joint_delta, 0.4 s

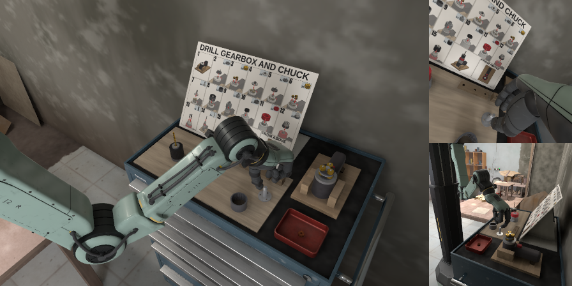R joints 28 16 108 11 -88 -16, 604 -214 79, 0 0 -100, 99 -15 0, 26, tips 20 33 149, 31 79 150, 8 79 150, -13 49 80. Torso joints 780. Base. Camera 130 -502 711, 53 52 -67, 67 -74 -5

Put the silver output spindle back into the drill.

R500492491500517497499t500500500i500499500m500500500r500500500 B500500500
